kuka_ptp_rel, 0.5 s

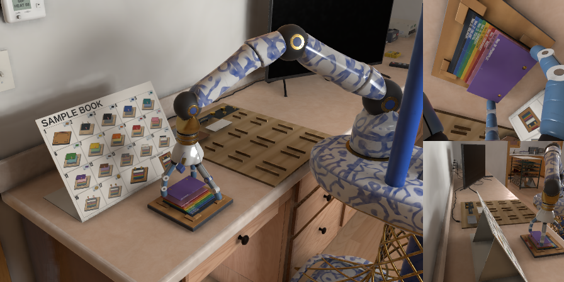R joints -44 54 20 70 -21 58 65, 406 474 821, 3 0 -100, 100 2 3, 142, tips 0 -112 126, 61 32 149, -62 30 149. Torso joints 478. Base. Camera -313 1235 1492, 57 -69 -45, -77 -64 1

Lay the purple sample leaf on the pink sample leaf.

PTP_REL {A1 -0.14, A2 0.75, A3 -0.20, A4 -0.26, A5 -0.11, A6 -0.51, A7 0.03}
GRIP(135.3)
